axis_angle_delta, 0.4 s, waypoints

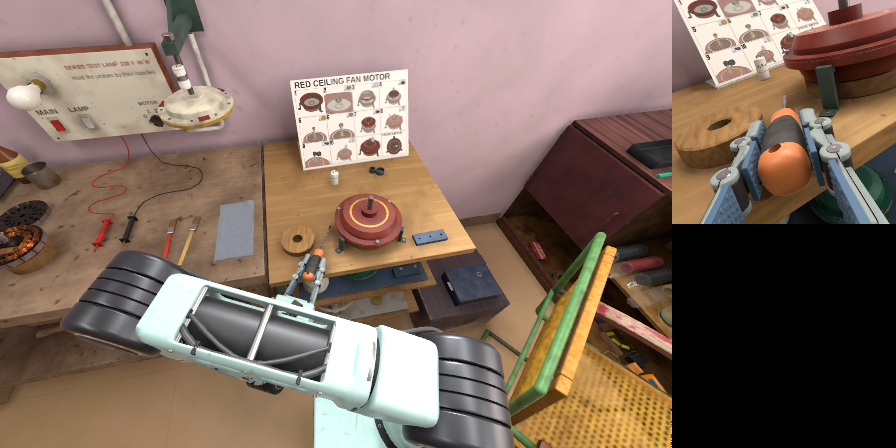R 372 179 25, 95 -32 -7, -32 -95 1, 31. Base. Camera -4 133 670, 62 -2 -78, -4 -100 0

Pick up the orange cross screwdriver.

position: 0.7 -0.1 6.5; rotation: 0.18 0.98 0.01 13.8; gripper: 0.1
base: 0.0 0.0 0.0
